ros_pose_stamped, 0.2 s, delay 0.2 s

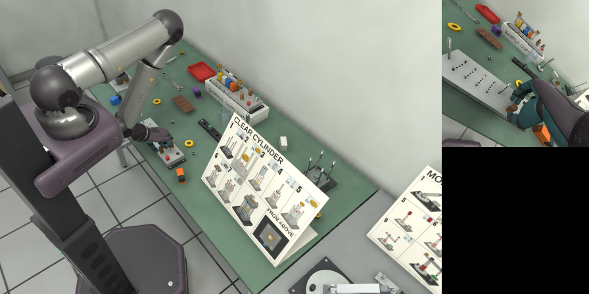R 334 11 53, 5 -1 -100, 97 -24 5, 23, tips 15 27 124, 24 66 125, 6 65 125, -10 40 66, -21 39 60. Base. Camera -189 -688 1009, 52 40 -75, 61 -79 0
pose: {position: {x: 0.3345, y: 0.0113, z: 0.0530}, orientation: {x: 0.786, y: 0.618, z: 0.014, w: 0.020}}
gripper: {position: 0.0231}
thumb: {thumb_x: 0.0154, thumb_y: 0.0273, thumb_z: 0.1244}
index: {index_x: 0.0237, index_y: 0.0660, index_z: 0.1252}
middle: {middle_x: 0.0065, middle_y: 0.0647, middle_z: 0.1250}
ring: {ring_x: -0.0099, ring_y: 0.0404, ring_z: 0.0660}
little: {little_x: -0.0214, little_y: 0.0393, little_z: 0.0597}
base: {forward: 0.0000, left: 0.0000, turn_left: 0.000}

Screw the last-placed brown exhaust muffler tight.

pose: {position: {x: 0.3311, y: 0.0108, z: 0.0537}, orientation: {x: 0.445, y: 0.895, z: 0.018, w: 0.012}}
gripper: {position: 0.0238}
thumb: {thumb_x: 0.0154, thumb_y: 0.0265, thumb_z: 0.1244}
index: {index_x: 0.0237, index_y: 0.0659, index_z: 0.1252}
middle: {middle_x: 0.0068, middle_y: 0.0661, middle_z: 0.1255}
little: {little_x: -0.0216, little_y: 0.0393, little_z: 0.0592}
